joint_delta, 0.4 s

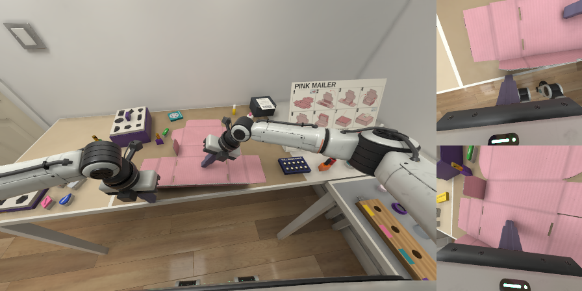R joints 72 24 -91 86 82 -50 60, 516 34 817, 15 50 -85, 4 -86 -50, 0. L joints 70 57 -86 128 67 -83 71, 367 212 833, 12 -2 -99, -1 -100 2, 0. Torso joints 352. Base. Head -3 47. Camera 147 -4 1321, 68 -4 -73, -5 -100 0

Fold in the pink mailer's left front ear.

R488489488479494499495500 L509474534322616591331500 T499 B500500500 E501500
